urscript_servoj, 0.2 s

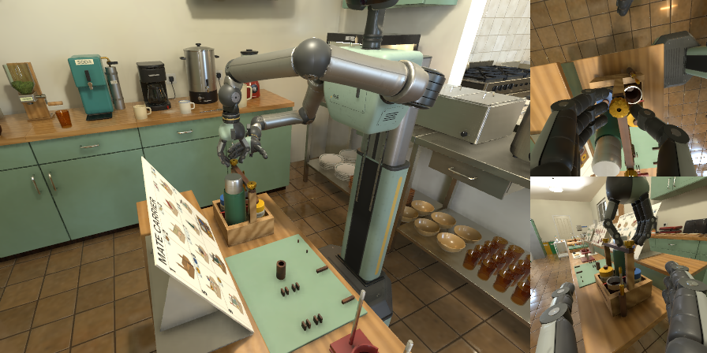R joints -21 36 13 111 -53 27 115, 449 -199 188, 50 87 -3, 87 -50 -1, 126, tips 0 -75 145, 23 74 147, 0 74 147, -23 74 147. L joints 107 -8 -110 70 -75 23 153, 548 -91 235, 0 -1 -100, -97 25 0, 31, tips 0 26 145, 23 -22 147, 0 -23 147, -23 -23 146. Torso joints 772. Base. Camera 851 810 682, -38 -79 -48, -90 43 0
servoj([-0.3621, 0.6208, 0.2266, 1.9450, -0.9266, 0.4799, 2.0106]) # right
rq_move(0) # right
set_thumb([0.000, -0.075, 0.145]) # right
set_index([0.023, 0.074, 0.147]) # right
set_middle([0.000, 0.074, 0.147]) # right
set_ring([-0.023, 0.074, 0.147]) # right
servoj([1.8636, -0.1358, -1.9125, 1.2130, -1.3019, 0.4014, 2.6700]) # left
rq_move(192) # left
set_thumb([0.000, 0.026, 0.145]) # left
set_index([0.023, -0.022, 0.147]) # left
set_middle([0.000, -0.023, 0.147]) # left
set_ring([-0.023, -0.023, 0.146]) # left
set_torso([0.772])
set_base([0.000, 0.000, 0.0000])

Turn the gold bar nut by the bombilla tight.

servoj([1.8682, -0.1374, -1.9194, 1.2150, -1.2960, 0.4090, 2.6214]) # left
rq_move(236) # left
set_thumb([0.000, 0.017, 0.145]) # left
set_index([0.023, -0.017, 0.147]) # left
set_middle([0.000, -0.018, 0.147]) # left
set_ring([-0.023, -0.018, 0.146]) # left
